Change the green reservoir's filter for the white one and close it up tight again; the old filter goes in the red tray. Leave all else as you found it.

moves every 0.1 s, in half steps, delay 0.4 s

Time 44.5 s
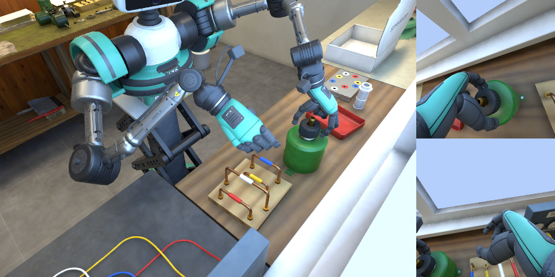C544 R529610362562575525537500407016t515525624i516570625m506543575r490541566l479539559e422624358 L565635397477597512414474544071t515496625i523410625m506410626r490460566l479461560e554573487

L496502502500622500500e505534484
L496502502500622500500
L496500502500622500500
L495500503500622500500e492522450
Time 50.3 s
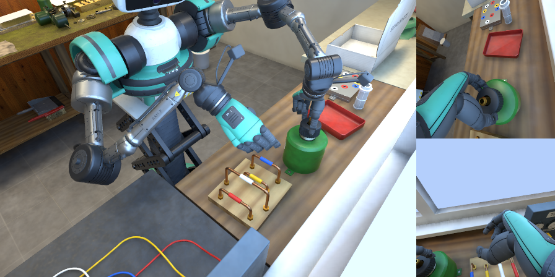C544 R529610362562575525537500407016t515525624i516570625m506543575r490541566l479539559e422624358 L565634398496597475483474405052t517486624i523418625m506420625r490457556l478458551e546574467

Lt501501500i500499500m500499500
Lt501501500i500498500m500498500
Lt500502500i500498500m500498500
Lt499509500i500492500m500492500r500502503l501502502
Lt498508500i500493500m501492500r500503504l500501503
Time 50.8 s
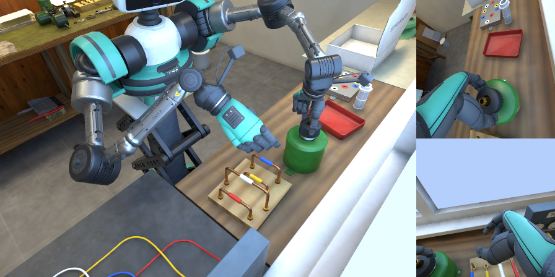C544 R529610362562575525537500407016t515525624i516570625m506543575r490541566l479539559e422624358 L565634397496597475483474405056t517488624i523416625m505418625r490457556l478458551e546574467

Lt498505500i500497500m501495500r500502507l501502506
Li500502500m501499500l500500504
L500494500500504500500m500501500r500501503l500500502
L500484500500514500500r500500502l500500502
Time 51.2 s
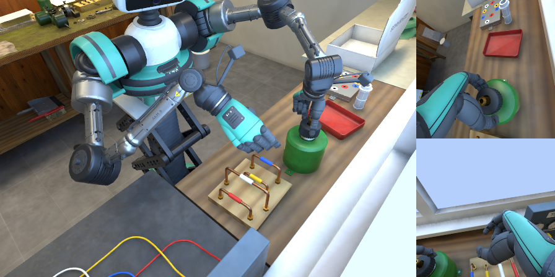C544 R529610362562575525537500407016t515525624i516570625m506543575r490541566l479539559e422624358 L565634397496597475483474405067t517493624i523411626m505413625r490458557l478459552e546574467

L501470498500530500500r500500502
L503454500500548500500r500500502
L503442500500560500500r500500502l500500501
L500434500500568500500e497462526
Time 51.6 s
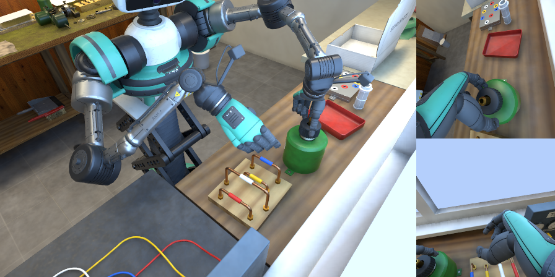C544 R529610362562575525537500407016t515525624i516570625m506543575r490541566l479539559e422624358 L565634397495597475481474405071t515496624i523411625m506410625r490460563l478460556e546574467

L503436502500570500500e499464530
L509442507500572497500l501501501e506472541
R507500508500498500500 L518458519493568492500e517478565
R519506521500494500500 L530474537484564482500
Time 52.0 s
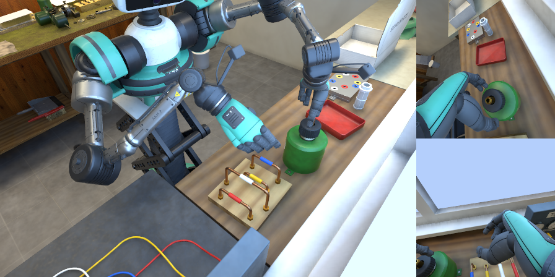C544 R529610362562575525537500407016t515525624i516570625m506543575r490541566l479539559e422624358 L565624397487597478451474417070t515496624i523411625m506411625r490460566l478460558e546570470

R536510542500490500500 L539490554474560474500
R555516562500486500500 L546500565470560473500
R567518577500482500500 L547506569466560478500
R574522580500480500500 L549508567464560481500e512560661
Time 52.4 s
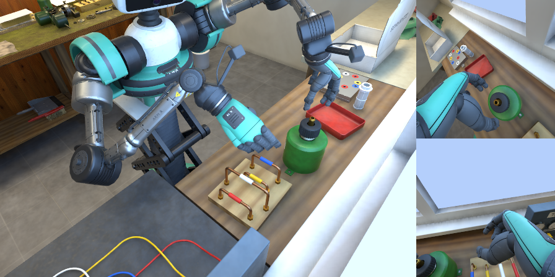C544 R530610363561575525538500408016t515525624i516570625m506543575r490541566l479539559e422624357 L567614400481597483417475450070t515496624i523411626m506411625r490460566l479461559e547564478

R573522579500480500500 L549510567463558486500e496574658
R568522578500480500500 L550510566462558490500e481580646
R557518566500484500500 L550510566463556496500
R544512551500488500500 L548510562463554498500
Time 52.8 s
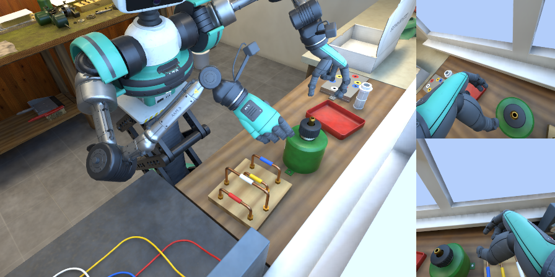C544 R541614375558575532548500412016t515525624i516570625m506543575r490541566l479539559e431626360 L577614411487594469401484493070t515496624i523411626m506411625r490460566l479461560e554568507

R527506530501492498500 L544508551469544501500
L532504536477532500500
R500502500 L518500519486518499500
L507500508493508499500
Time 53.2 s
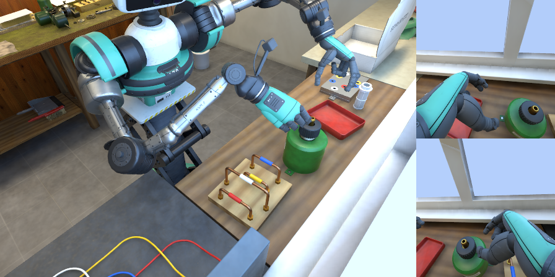C544 R554618390553575538558500419016t515525624i516570625m506543575r490541566l479539559e443626366 L586616423476585453407494535070t515496624i523411626m506411625r490460566l479461560e552583535

hold
hold
hold
Li500499500m500501500
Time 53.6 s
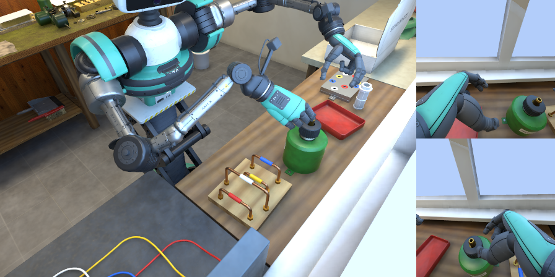C544 R556618392553575540560500420016t515525624i516570625m506543575r490541566l479539559e446627368 L591616429466577446416500554070t515496624i523411626m506411625r490460566l479461560e548590544

Lt499504500i498495500m499511498
Lt499509500i495489500m499534482
Lt500514499i494486498m500541463
Lt500512499i494489498m501531458
Lm501513471
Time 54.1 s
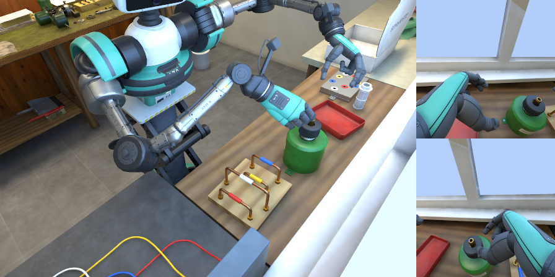C544 R556618392553575540560500420016t515525624i516570625m506543575r490541566l479539559e446627368 L591617429466577446416500554070t515496624i523410626m506411625r490460566l479461560e548590544

hold
Lm500501494
Lm500500496
R505504504
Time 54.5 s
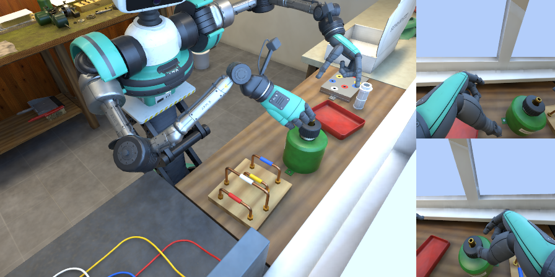C544 R556618392553575540560500420016t515525624i516570625m506543575r490541566l479539559e446627368 L591617429466577446416500554071t515511623i516395624m506455585r490460566l479461560e548590544

R512512507
R522524515e511502509
R529532521e516504512
R529534521
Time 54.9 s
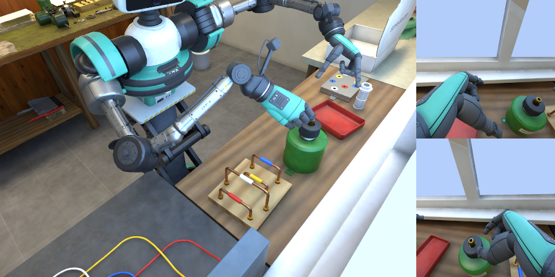C544 R556618392553575540560500420016t515525624i516570625m506543575r490541566l479539559e446627368 L591617429466577446416500554072t515512623i515394624m506457575r490460566l479461560e548590544

R523528516
R515520510
R511516509
R508512506
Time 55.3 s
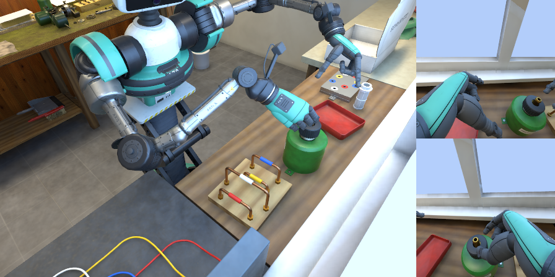C544 R561623396553575540560500420016t515525624i516570625m506543575r490541566l479539559e448627369 L591617429466577446416500554072t515512623i515394624m506457575r490460566l479461560e548590544

hold
hold
hold
Rt500502500 Lt500493501i500503501
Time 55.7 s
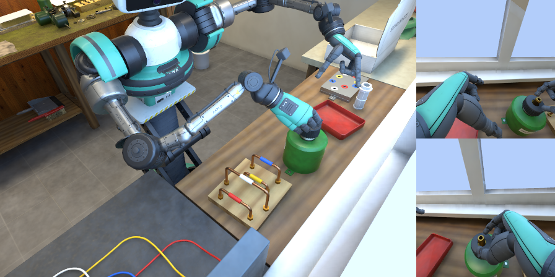C544 R564628398553575540560500420016t515525624i516570625m506543575r490541566l479539559e450629372 L591617429466577446416500554072t515512623i515394624m506457575r490460566l479461560e548590544

Rt500504500i499497500 Lt501487502i500508502
Lt501485501i500511502
Rt500503500 Lt500488500i500512501
Rt500503500i500497500 Lt500490500i500511500
Ri500496500 Lt500488500i500510500
Rt499503500 Lt500492500i500510500
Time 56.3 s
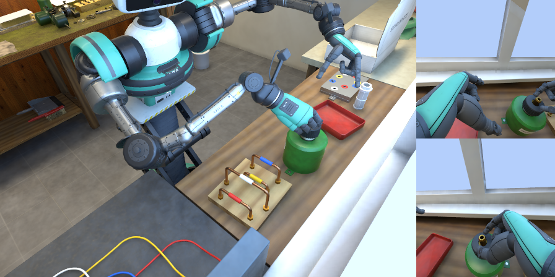C544 R564628398553575540560500420015t515526624i515569625m506543575r490541566l479539559e450629372 L591617429466577446416500554063t515505624i515398625m506457575r490460566l479461560e548591544

Rt500503500i501496500 Lt500495500i500510500
Ri501496500 Lt500497500i500504500
Rt500503500 Lt500502500
Rt500503500i499502500 Lt500496499i500504499m500500499r500500499
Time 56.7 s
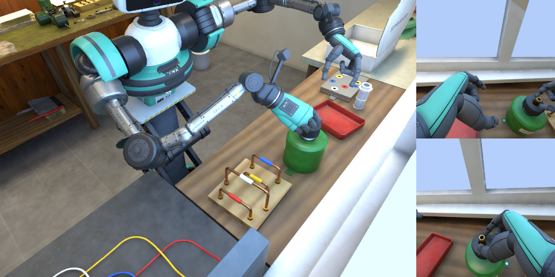C544 R564628398553575540560500420009t515530624i515565625m506543575r490541566l479539559e450629372 L591617429466577446416500554041t515490625i515413626m506457575r490460566l479461560e548591544

Rt500501500 Lt500499500i500502500r500500499
Rt500504499i500494499m500500499 Lt500497500i500504500
Rt501508497i502488497m500500497r500500497l500500497 Lt499500500i499500500r500500501
R500498500t500505498i501492498
